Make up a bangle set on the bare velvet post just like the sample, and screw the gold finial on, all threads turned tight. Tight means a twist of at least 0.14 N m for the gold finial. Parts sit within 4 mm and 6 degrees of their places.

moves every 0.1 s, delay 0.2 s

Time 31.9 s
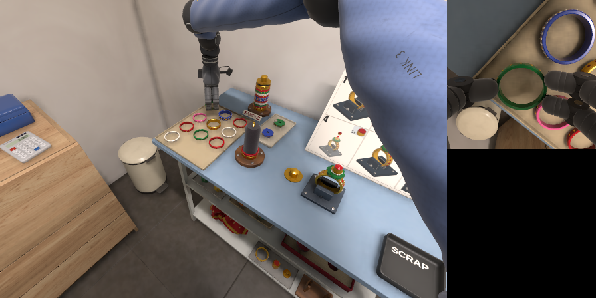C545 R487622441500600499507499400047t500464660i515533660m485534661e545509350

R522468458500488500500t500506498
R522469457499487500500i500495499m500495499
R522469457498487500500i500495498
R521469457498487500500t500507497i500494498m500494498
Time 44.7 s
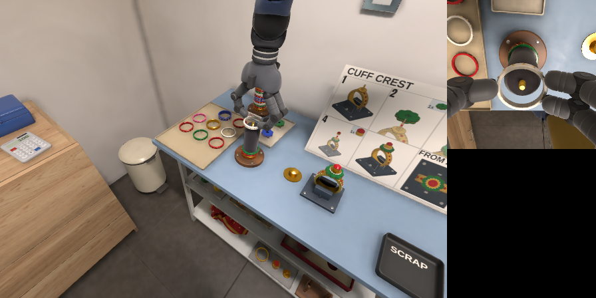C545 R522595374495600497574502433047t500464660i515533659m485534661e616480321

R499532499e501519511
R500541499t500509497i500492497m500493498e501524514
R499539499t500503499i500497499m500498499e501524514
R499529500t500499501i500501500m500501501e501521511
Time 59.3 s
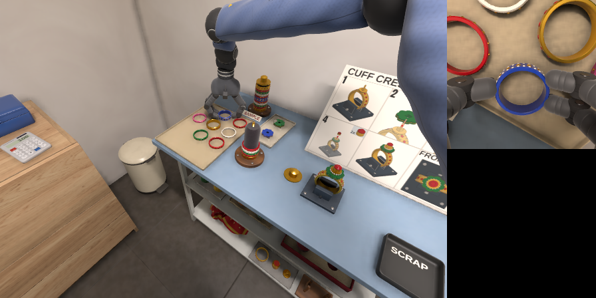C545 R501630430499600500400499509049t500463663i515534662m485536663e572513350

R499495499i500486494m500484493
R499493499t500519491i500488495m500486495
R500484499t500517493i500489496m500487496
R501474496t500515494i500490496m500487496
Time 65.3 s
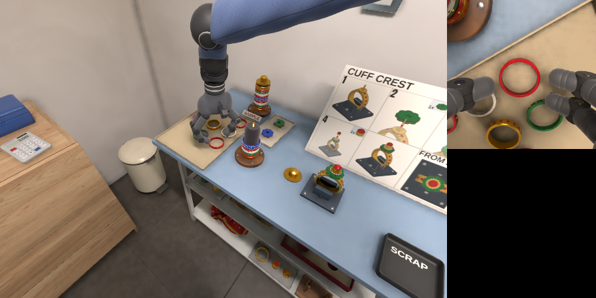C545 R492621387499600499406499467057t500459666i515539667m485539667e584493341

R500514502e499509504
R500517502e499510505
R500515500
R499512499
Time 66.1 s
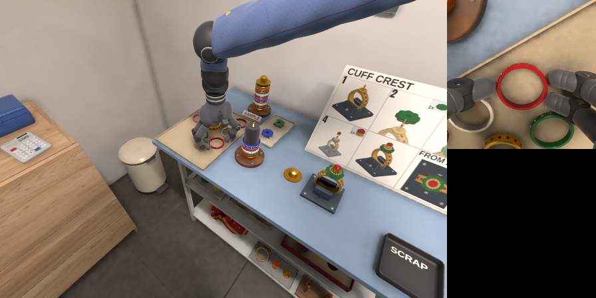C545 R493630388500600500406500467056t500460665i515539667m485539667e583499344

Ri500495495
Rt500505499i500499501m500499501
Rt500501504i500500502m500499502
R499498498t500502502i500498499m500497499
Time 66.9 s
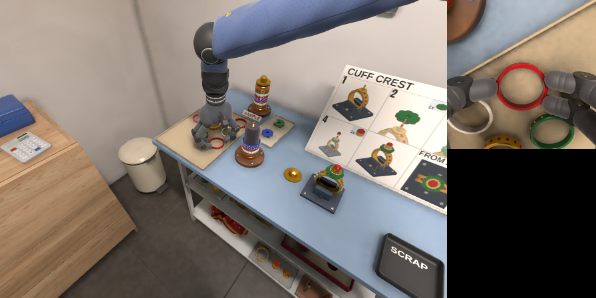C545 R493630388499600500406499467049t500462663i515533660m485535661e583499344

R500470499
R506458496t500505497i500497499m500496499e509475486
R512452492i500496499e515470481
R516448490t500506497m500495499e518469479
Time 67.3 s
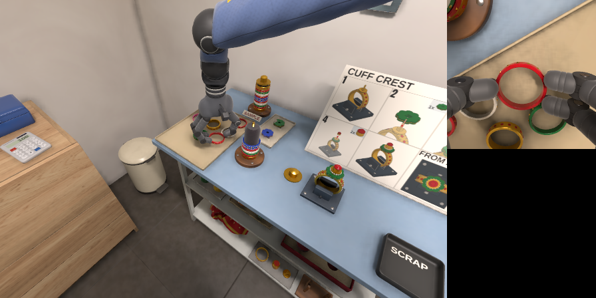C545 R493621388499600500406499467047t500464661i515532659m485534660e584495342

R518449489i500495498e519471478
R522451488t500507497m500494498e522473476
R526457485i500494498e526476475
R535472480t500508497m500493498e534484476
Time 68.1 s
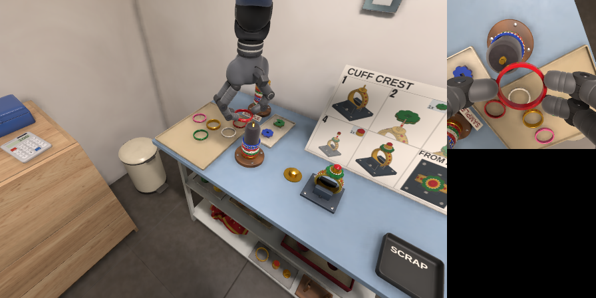C545 R516590376499600500406499467047t500464660i515532660m485534661e606474322

hold
hold
Rt500512495i500491496m500491497
R499500499500500499500
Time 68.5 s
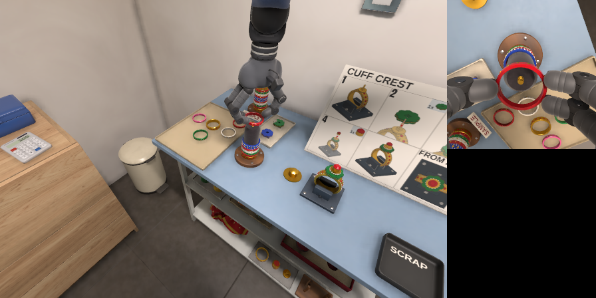C545 R521591373499600500405499468047t500464661i515532660m485534661e613474318

R499504499501500497500t500511496i500491497
R498510500501500495500t500510496m500492498
R498513500501500495500
R498514500501500496500i500492497
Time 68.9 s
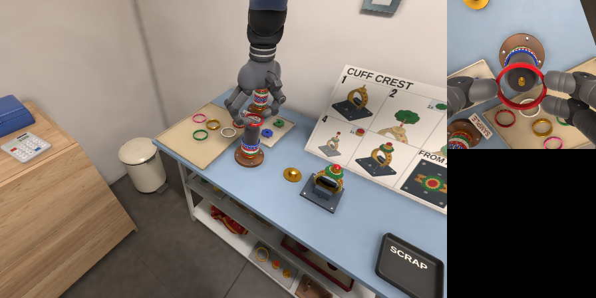C545 R521592373501600500405501468047t500464661i515532659m485534661e611474318

R499514499t500511495i500491496
R499515499t500512495i500490496m500491497
R500520499e501512508
R499525500t500509496i500492497m500493498e500514510
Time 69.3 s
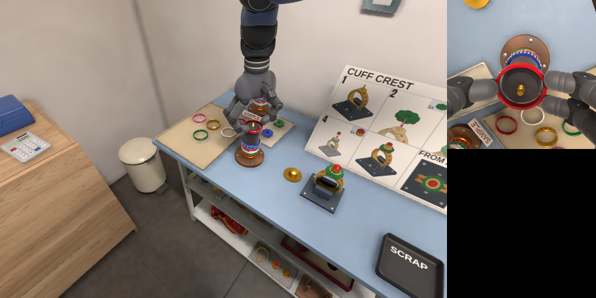C545 R521599373506600501406506468047t500464661i515532659m485534661e607475322

R499525500t500503499i500497499m500498499e501516510
R499520500t500499500i500501500m500501501e502515509
R499511499t500498503i500502501m500502504e502509505
R499503499t500496506i500504503m500504506
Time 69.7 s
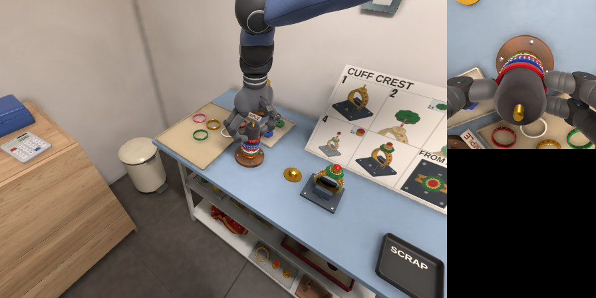C545 R522609373506600501406506468047t500463661i515532659m485534661e607480326

Rt500495507i500506507m500505507
Rt500494506m500503505
Rt500497503i500504506m500501502
Rt500501500m500500501
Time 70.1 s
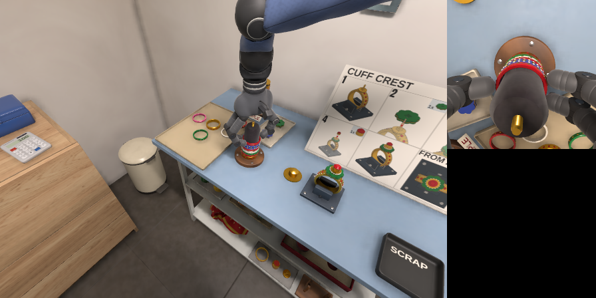C545 R522611373506600501406506468057t500458667i515537665m485539668e607482327

R499497499t500503497i500499500m500499498
R499484499t500503496i500499498
R499468499500500501500m500500498
R498454499e503477483
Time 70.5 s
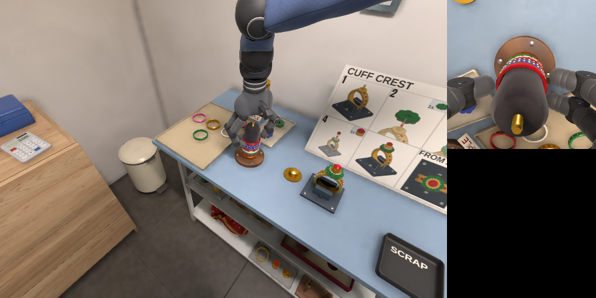C545 R522610373506600501406506468057t500459668i515539668m485539668e607482327

R497449502e498474482
R488460516499500501500e487483494
R480480531e477497508
R477506538499500501500e472512521
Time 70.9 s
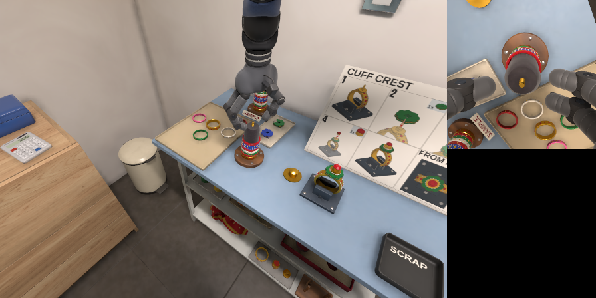C545 R521591374504600502405505468057t500460665i515539666m485539667e608473320

R477526537500500501500e475523527
R480538534500500502500e478529529
R482543530e481532528
R483546527501500502500e483535526
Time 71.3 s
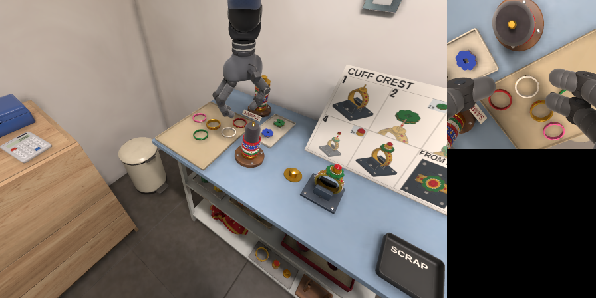C545 R512596390502600499405502468057t500460665i515539666m485539667e597476327

R484546525e484535524
R488539519e489531519
R492530511501500501500e493524514
R496516504
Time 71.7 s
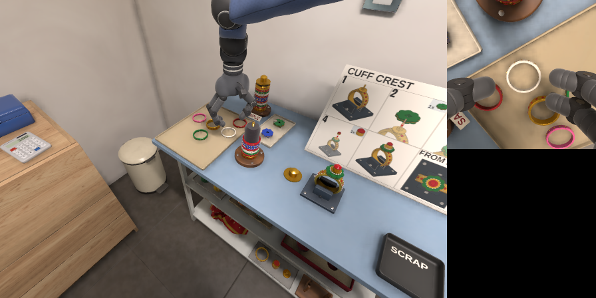C545 R505615401500600499405500468057t500460665i515539666m485539667e588489338

R498505501
hold
hold
R498510498
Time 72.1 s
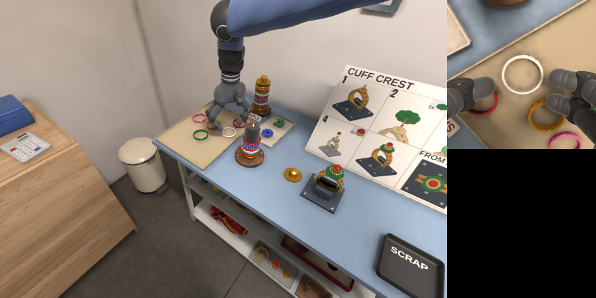C545 R504621403500600499405499468057t500460665i515539666m485539667e587495341

R498521497
R499523497
R500517499
R499508499
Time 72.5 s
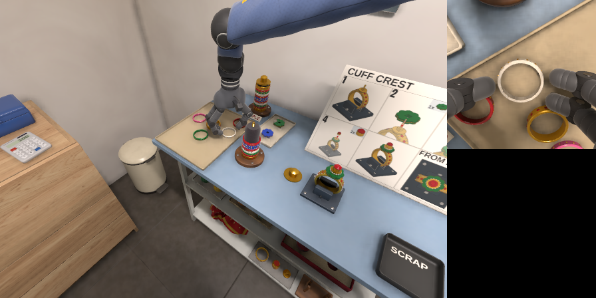C545 R504627403499600499405499468057t500460665i515539666m485539667e587498342

R499503499
Rt500504495i500495494m500495493
R499502499t500504494
Rt500504495i500495495m500495495
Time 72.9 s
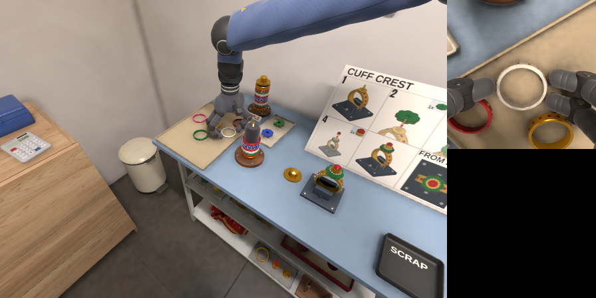C545 R504630403500600500405500468056t500460664i515539666m485539667e587501344

Rt500502502i500499501m500498501
Rt500501504
R499498499t500502502i500499500m500498500
R499497499
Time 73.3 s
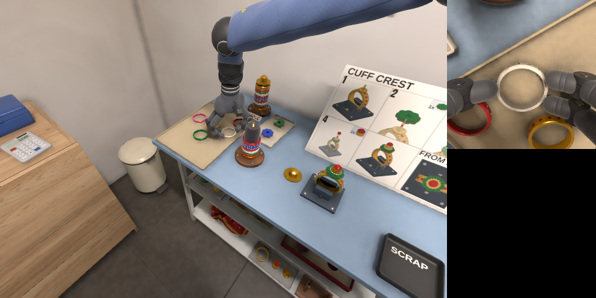C545 R504630402499600500405499468049t500463661i515534662m485535662e587501344

R499497499t500503499i500498498m500497498
R499489499t500503498i500499498m500497498e499494498
R499477499e500487494
R502465494500501500500t500503497i500498499m500497498e505480490
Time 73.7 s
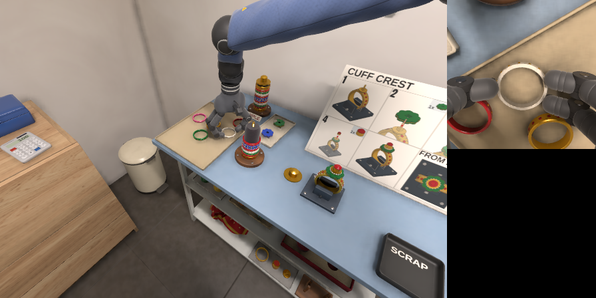C545 R504629402499600499405499468047t500464662i515533661m485534662e587500343

R507458485500502500500m500496498e513476485
R511454479500502500500t500504497i500497499e518473481
R513453476500502500500e520473479
R513452475499503500500t500505498i500496499m500495498e520473478
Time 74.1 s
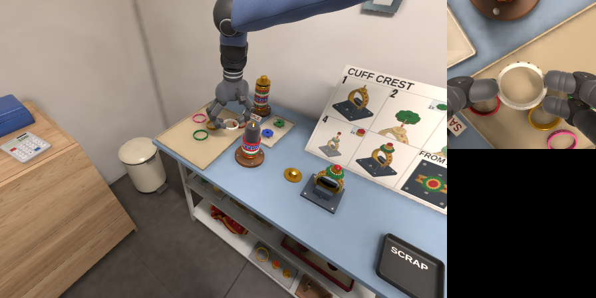C545 R507614399499600500405499469047t500464661i515533660m485534661e590492338

R514454474499503500500t500506498e520475477
R516462470499503500500m500494498
R521473463499503499500t500507498i500495499
R521485462i500495498
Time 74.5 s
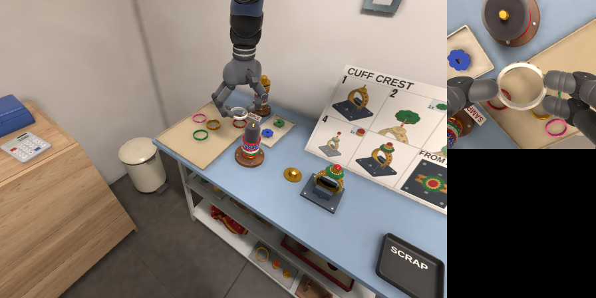C545 R513595388499600501404499473047t500464660i515533660m485534660e600479328

R517496468499502500500t500508497i500494498m500493497
R510501479t500509496m500492497
R504501491i500493498
Rt500510496m500491497
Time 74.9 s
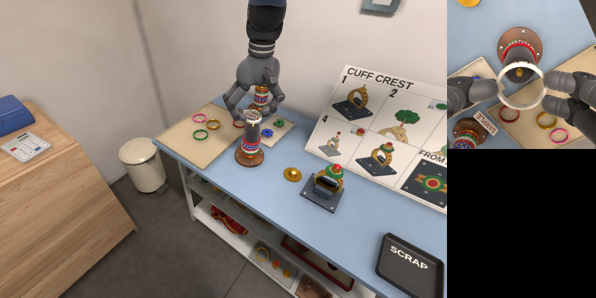C545 R521590374499600501403499477047t500464660i515533660m485534660e612475319

Ri500492497
hold
R499503499499500498500e495499503
R499511499498500497500e488501508
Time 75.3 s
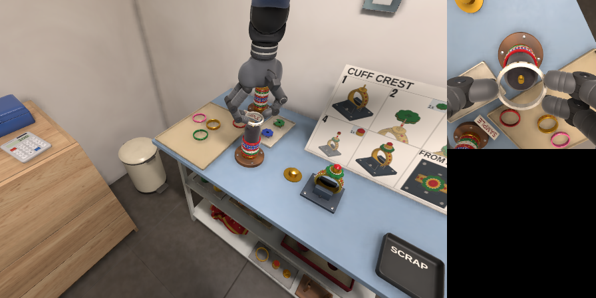C545 R521590373499600500403499477047t500464660i515532660m485534660e614475318

R497516500498500497500
R498518500499500498500
R499518499
R500519499
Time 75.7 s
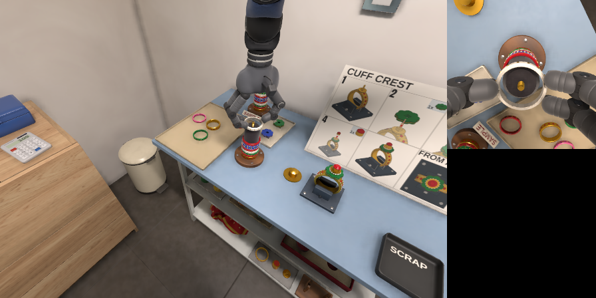C545 R521596373502600498403502477047t500464660i515532660m485534660e610476321

R499521499t500505498i500496499m500496499
R498523499t500499500i500499500m500499500
R498519499t500499502i500502500m500502501
R499508499t500497505i500503502m500503503e499505503
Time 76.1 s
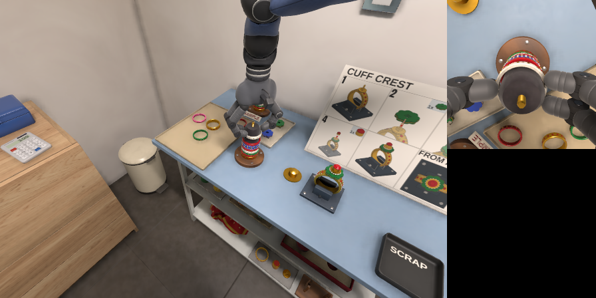C545 R521605373503600498403502477047t500464660i515532660m485534660e610481325

Rt500495508i500507508m500506508
Rm500506508
R499499500t500496504i500504506
Rt500499500
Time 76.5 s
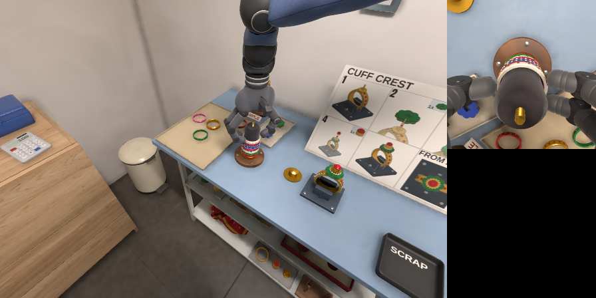C545 R521608373503600498403502477056t500459667i515538665m485539666e610483326

Rt500497500i500501501
R499499500t500501498
Rm500499500
hold
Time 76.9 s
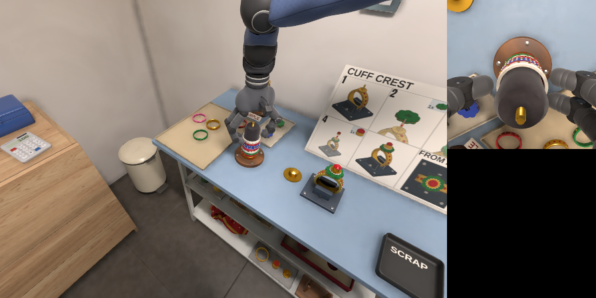C545 R521609373502600498403502477062t500456669i515540669m485541669e610484326

hold
R498484499t500501501i500499500m500499500
R498468499500501500500t500504499i500496499m500497499
R498454500t500501500i500499500m500499500e499476484
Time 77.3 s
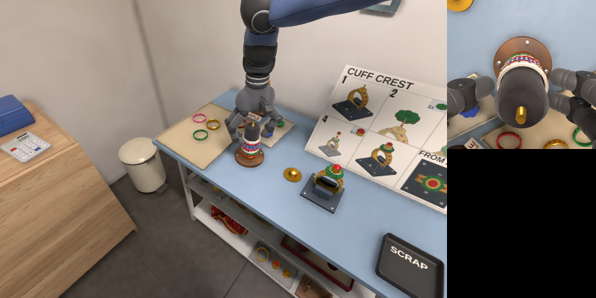C545 R522608373502600498403502477060t500458667i515540669m485541670e610484326

R494452502500501500500t500504499i500497499m500497499e495475485
R479465511501502500500t500506499i500495499m500495499e481484498
R464487521500503500500t500508498i500494498m500494498e467498514
R456508526500503500500t500496499i500502499m500502498e459510525
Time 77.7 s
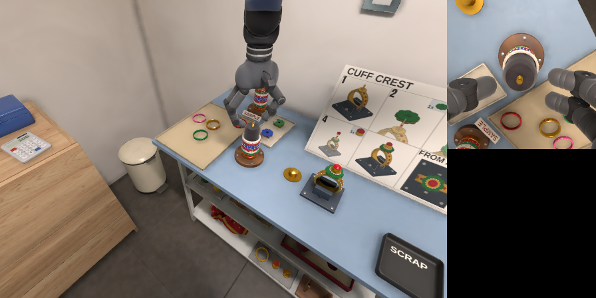C545 R520590374502600499402501478053t500462667i515538668m485538669e609475321

R456520526500502501500e461517527
R458527523501502501500i500505500
R460530521502502501500t500498500
R461531521502502501500
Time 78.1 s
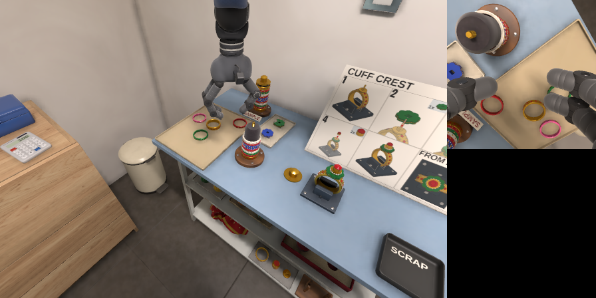C545 R503594385501600498402501482054t500461666i515537667m485538667e594476328

R462532522501502501500
R463534522501503501500e464528521
R466535520502503501500e467527518
R475532513502502501500
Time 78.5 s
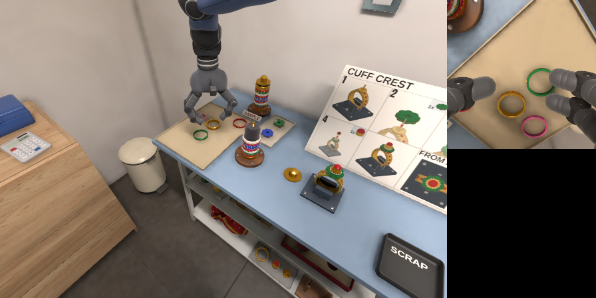C545 R486608395500600498401500485056t500460666i515539667m485539667e578487339

R486527507
R494515503
hold
R499499499
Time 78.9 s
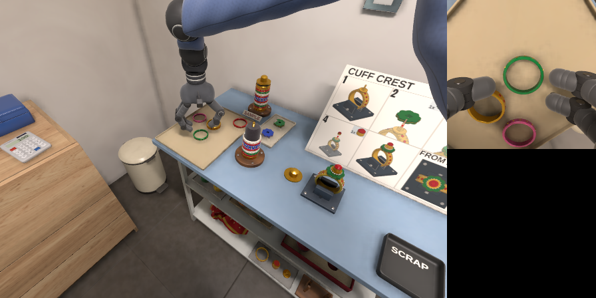C545 R478620400500600499401500487056t500460666i515539667m485539667e567497345

hold
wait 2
R500499499
R500499498
hold
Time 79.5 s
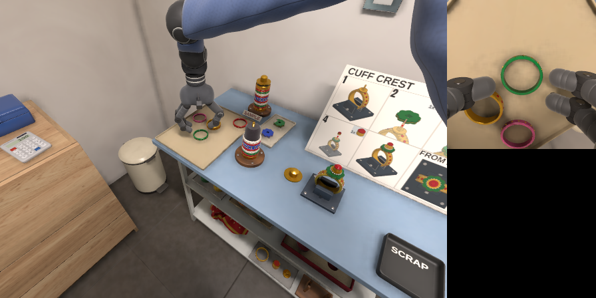C545 R477621400499600500401499487056t500460666i515539667m485539667e567498346

hold
hold
R499507500
R498514500
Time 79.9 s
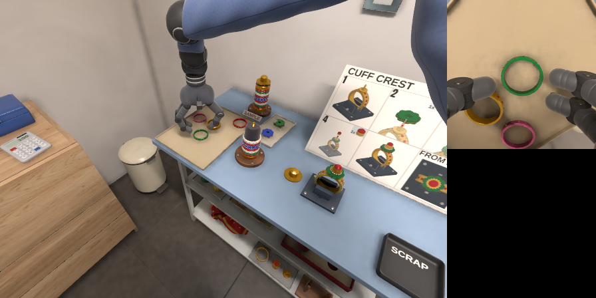C545 R477621400499600500401499487056t500460666i515539667m485539667e567498346

R498517499
R499514499
R500512499
R500509499
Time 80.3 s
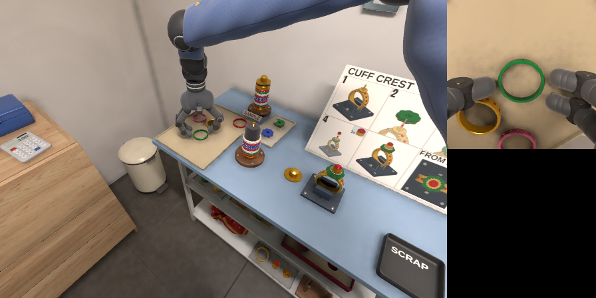C545 R477627400499600499401499487056t500460666i515539667m485539667e566501347

R499505499
Rt500502498i500496494m500496494
R499502499t500505493i500495493m500495493
Rt500505494i500495495m500495495
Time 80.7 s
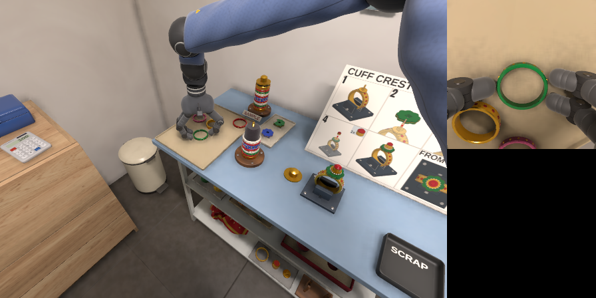C545 R477629400500600500401500487056t500460665i515539667m485539666e566504348

Rt500504498i500499500m500498500
Rt500500504
Rt500501503i500499500m500497500
R499498499t500501501m500497499e498499500
